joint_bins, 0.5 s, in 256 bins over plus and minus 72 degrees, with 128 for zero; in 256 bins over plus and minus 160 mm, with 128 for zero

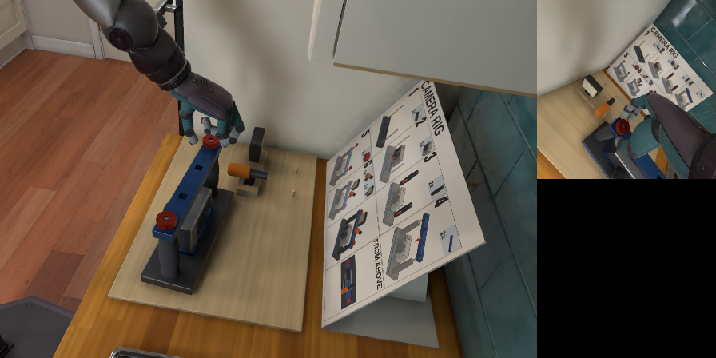R joints -42 35 -10 108 27 1 -18, 498 291 170, 0 -1 -100, 89 45 -1, 38, tips 14 20 124, 24 73 126, 6 73 125, -10 40 66, -21 39 59. Torso joints 865. Camera 753 -267 643, -18 72 -68, 94 33 10

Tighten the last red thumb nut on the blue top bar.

191 147 194 114 99 156 71 102 128 128 128 128 128 128 128 128 128 128 128 128 128 128 128 128
